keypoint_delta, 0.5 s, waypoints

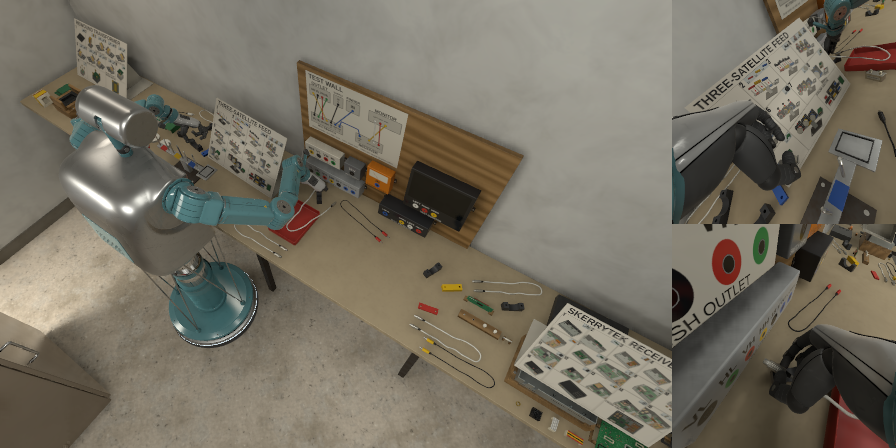R -74 1375 1076, 0 89 45, 81 26 -53, 1, tips 19 35 106, 20 55 108, 6 46 62. L -607 1240 1221, 10 97 -24, -91 0 -41, 10, tips 17 -29 107, 18 -65 107, 6 -43 74. Base. Camera 1418, 0 84 54, 100 -1 0

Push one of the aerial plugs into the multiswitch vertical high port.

R510502513501503493494500498t501508497i501492495m500500501 L500500500496500498504500502t500501500i500500500m500500500
